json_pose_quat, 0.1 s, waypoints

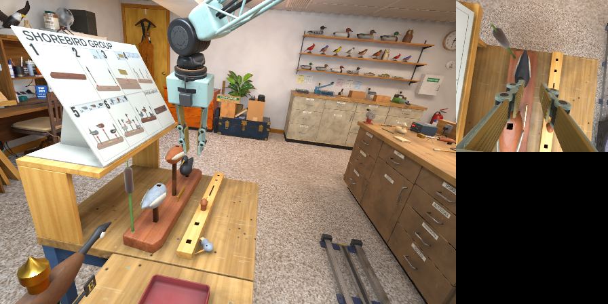R 997 -479 978, 2 -23 -97, -100 -1 -1, 35. Camera 780 215 1254, 12 -92 -37, -98 -17 9
{"arm": {"position": [0.997, -0.479, 0.978], "rotation": [0.076, 0.705, -0.699, 0.086], "gripper": 0.035}}

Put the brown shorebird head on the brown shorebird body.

{"arm": {"position": [0.944, -0.435, 0.983], "rotation": [0.064, 0.706, -0.702, 0.072]}}
